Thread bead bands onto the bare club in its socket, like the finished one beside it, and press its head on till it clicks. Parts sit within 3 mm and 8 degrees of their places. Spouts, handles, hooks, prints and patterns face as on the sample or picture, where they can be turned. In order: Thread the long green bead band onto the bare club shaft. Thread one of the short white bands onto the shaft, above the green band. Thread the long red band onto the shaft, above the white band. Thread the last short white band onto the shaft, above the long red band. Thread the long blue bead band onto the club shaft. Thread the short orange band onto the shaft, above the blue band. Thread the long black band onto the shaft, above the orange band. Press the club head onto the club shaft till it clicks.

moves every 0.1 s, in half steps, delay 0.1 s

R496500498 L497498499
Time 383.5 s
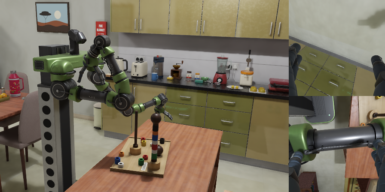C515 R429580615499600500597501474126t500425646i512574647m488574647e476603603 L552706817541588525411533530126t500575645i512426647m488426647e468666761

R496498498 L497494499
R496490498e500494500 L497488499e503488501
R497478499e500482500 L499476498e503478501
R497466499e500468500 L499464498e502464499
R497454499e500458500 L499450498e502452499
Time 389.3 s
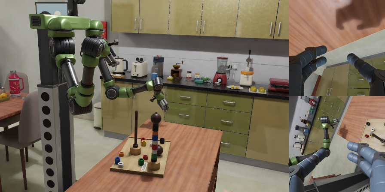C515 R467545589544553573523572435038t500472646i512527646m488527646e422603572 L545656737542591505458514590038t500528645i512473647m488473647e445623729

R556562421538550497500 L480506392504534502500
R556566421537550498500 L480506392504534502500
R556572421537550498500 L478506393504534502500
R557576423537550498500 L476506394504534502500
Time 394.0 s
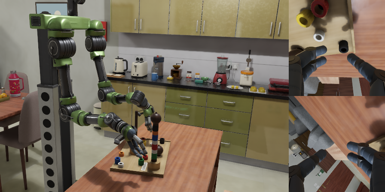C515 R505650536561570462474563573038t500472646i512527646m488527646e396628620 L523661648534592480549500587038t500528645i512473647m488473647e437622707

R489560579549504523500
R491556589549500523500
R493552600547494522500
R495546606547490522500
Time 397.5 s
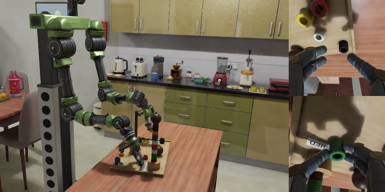C515 R503680575535592516457500590024t500478646i512519646m488519646e398628620 L523661648534592480549500587038t500528645i512473647m488473647e437622707

R497464507
R494432516500494500500i500493498m500493498
R491402527500492500500
R488378536500490500500
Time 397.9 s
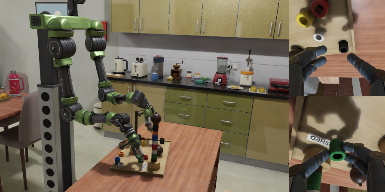C515 R503674576535592517456500590022t500479645i512519646m488519646e398628620 L523661648534592480549500587038t500528645i512473647m488473647e437622707

R484366546500488500500i500494498
R482360550500486500500
R483358551500486500500
R482356550500486500500
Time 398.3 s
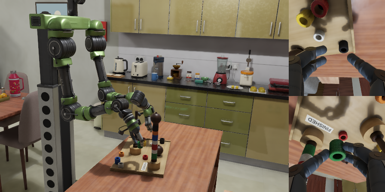C515 R501654582534592519451501587022t500479645i512519646m488519646e398628621 L523661648534592480549500587038t500528645i512473647m488473647e437622707

R484356549500486500500
R484356549501486502500
R483358551503486501500
R483360559503486501500
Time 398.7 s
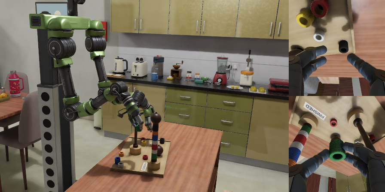C515 R498632589533592521445501583022t500479645i512519646m488519646e402627620 L523661648534592480549500587038t500528645i512473647m488473647e437622707

R483366566500486500500
R481382574500486500500
R483404580500486500500
R485436576501488502500
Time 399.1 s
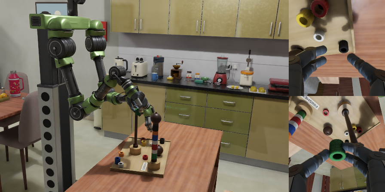C515 R496613599531592523439501579022t500479645i512519646m488519646e411625618 L523661648534592480549500587038t500528645i512473647m488473647e437622707

R487462565
R491482544501494502500
L498498501
hold
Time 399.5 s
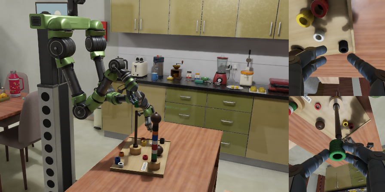C515 R495607608530592525436500577022t500479645i512519646m488519646e416624619 L523661648534592480549500587038t500528645i512473647m488473647e437622707

hold
hold
R498514504
R496526505
R496538505
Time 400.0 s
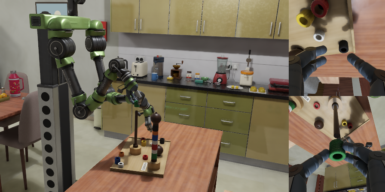C515 R494606609529592525435500576022t500479645i512519646m488519646e416624620 L523661648534592480549500587038t500528645i512473647m488473647e437622707

R495542503
R497546502
R497554502
R498578501
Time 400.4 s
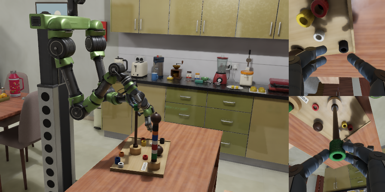C515 R494613609529592525435500576022t500479645i512519646m488519646e410625621 L523661648534592480549500587038t500528645i512473647m488473647e437622707

R498604501
R498628501
R497640502
R497646502
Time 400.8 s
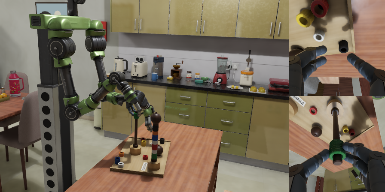C515 R494627609529592526435499576022t500479645i512519646m488519646e400628623 L523661648534592480549500587038t500528645i512473647m488473647e437622707

R497646502
R497644502
R497636502
R497612502
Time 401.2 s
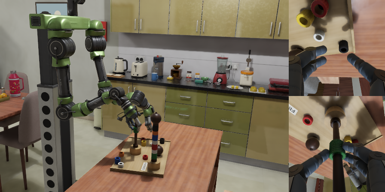C515 R494649609529592526435499576022t500479645i512519646m488519646e388629626 L523661648534592480549500587038t500528645i512473647m488473647e437622707

R498582501t500505499i500495499m500495499
R498548501t500502500i500498500m500498500
R498526501t500499500i500501500m500501500
Rt500498500i500502500m500502500
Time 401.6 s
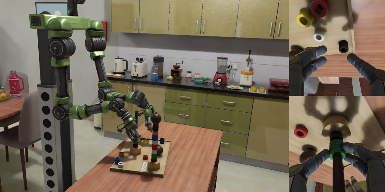C515 R494664609529592526435500576023t500479645i512519647m488519647e384629627 L523661648534592480549500587038t500528645i512473647m488473647e437622707

Rt500497500i500503500m500503500
Rt500496500i500504500m500504500
Rt500494500i500508500m500508500
Rt500495500
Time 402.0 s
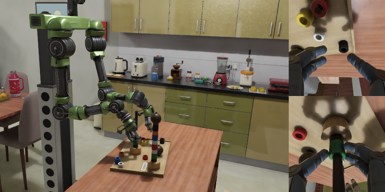C515 R494666609529592525435500576029t500475645i512522647m488522647e383629627 L523661648534592480549500587038t500528645i512473647m488473647e437622707

Rt500496500i500505500m500505500
hold
R497496499 L497500499
R488492493499502498500 L496506491
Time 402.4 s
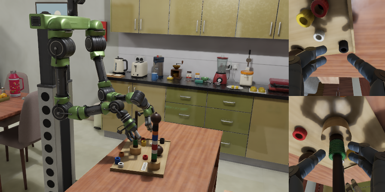C515 R494666609529592525435500576042t500470645i512529647m488529647e383629627 L523661648534592480549500587038t500528645i512473647m488473647e437622707

R474490481499504498500 L494516476
R444492462500510500500 L492534451
R420498442500516500500 L489550431
R399508425500522500500 L488550429
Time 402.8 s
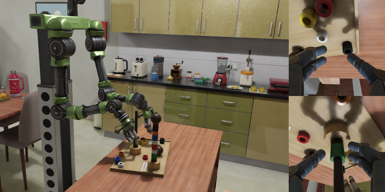C515 R490665606530592524437500578042t500470645i512529647m488529647e381629628 L522664644534592480550500587038t500528645i512473647m488473647e438621706

R388516415500526500500m500499500 L488542441501500502500
R384518413500530500500t500504499i500497499m500497499 L491524463
R383518411500530500500t500502500i500498500m500498500
R384516409499530498500t500503500i500498500m500498500 L497504495
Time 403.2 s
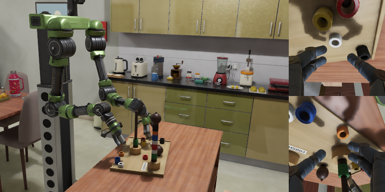C515 R475667594533592521446500584041t500471645i512528646m488528647e370627634 L521670635534592481549500587038t500528645i512473647m488473647e440618699

R385516407498530501500t500500501i500500501m500500501
R388514408498528501500
R394512414498528501500t500499500
R411510429498522501500
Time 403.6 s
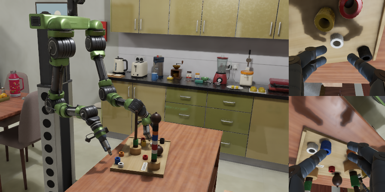C515 R456669578537592515462500592038t500472646i512527647m488527647e366625644 L521671635533592481549500587038t500528645i512473647m488473647e440618698

R433508448498518501500
R457506471
Rm500500499
hold
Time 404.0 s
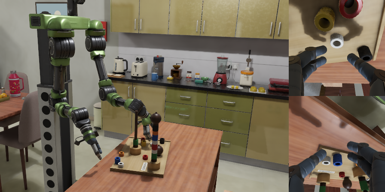C515 R447671570538592512470500595038t500472645i512527647m488527647e368624649 L521671635533592481549500587038t500528645i512473647m488473647e440618698

hold
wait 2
L499508503499500498500
L499518503
L499536503
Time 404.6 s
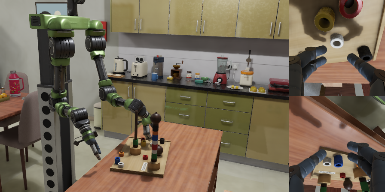C515 R445671570537592511471500596038t500472645i512527647m488527646e369624650 L521671635534592481549500587038t500528645i512473647m488473647e440618698

L498546501
L498546501
L498538501t500496500i500504500m500504500
L498526501t500495500i500505500m500505500
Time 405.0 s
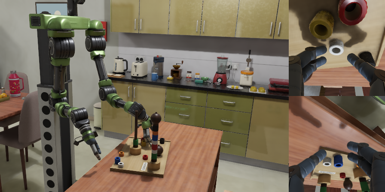C515 R445671570537592511471500596038t500472645i512527647m488527646e369624650 L521677635534592481549500587038t500528645i512473647m488473647e440618698

Lt500495500i500505500m500505500
L499506503t500495500i500505500m500505500
Lt500495500i500505500m500505500
Lt500498500i500502500m500501500
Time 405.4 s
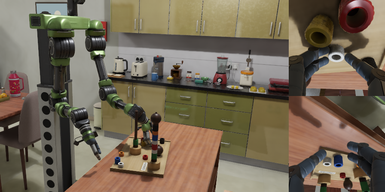C515 R445671570537592511471500596038t500472645i512527647m488527646e369624650 L521681635534592481549500587027t500523645i512479647m488479647e441618698

L498498501t500496498i500503499m500503499
L498484501500502500500t500492497i500506498m500505498
L494466499500506500500m500506498
L488432493499514498500t500492498i500507498m500507498
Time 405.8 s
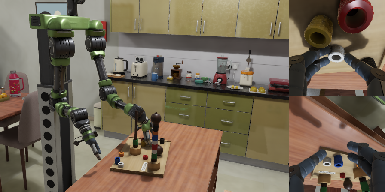C515 R445671570537592511471500596038t500472645i512527647m488527646e369624650 L521681635534592481550500587024t500521645i512480647m488480647e441618698

L481402489499524498500
L472378482499534498500
L465364480500540500500
L460358476500544500500
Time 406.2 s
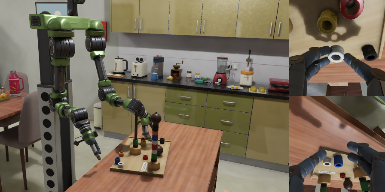C515 R445671570537592511471500596038t500472645i512527647m488527646e369624650 L519668633532592477558500581023t500520645i512480647m488480646e438619701

L459356474500546500500
L461356473500548500500
L461358473500548500500
L463358472500546500500
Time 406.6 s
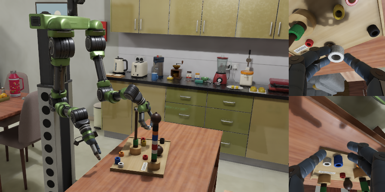C515 R445671570537592511471500596038t500472645i512527647m488527646e369624650 L513647628526592470576500565023t500520645i512480647m488480646e437620701

L460358468500546500500
L456362462500546500500
L452366455500546500500
L444384446500544500500
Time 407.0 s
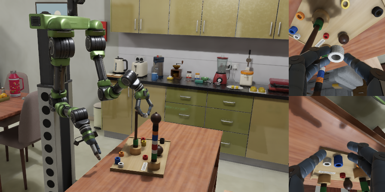C515 R445671570537592511471500596038t500472645i512527647m488527646e369624650 L507626623518592465589500545023t500520645i512480647m488480646e439618697

L442406440500542500500
L447436444500534500500
L457462452500526500500
L472482471
